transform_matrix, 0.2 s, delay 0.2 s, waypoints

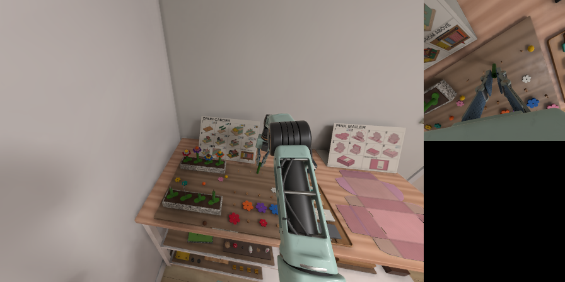R 681 16 115, 0 0 -100, -17 -98 0, 13. Base. Camera 6 155 720, 79 19 -58, 24 -97 0
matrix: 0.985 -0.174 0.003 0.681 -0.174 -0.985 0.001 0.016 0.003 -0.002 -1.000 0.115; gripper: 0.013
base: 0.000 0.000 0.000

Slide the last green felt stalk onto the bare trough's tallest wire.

matrix: 0.984 -0.179 0.007 0.637 -0.179 -0.984 0.003 0.067 0.006 -0.004 -1.000 0.165; gripper: 0.009
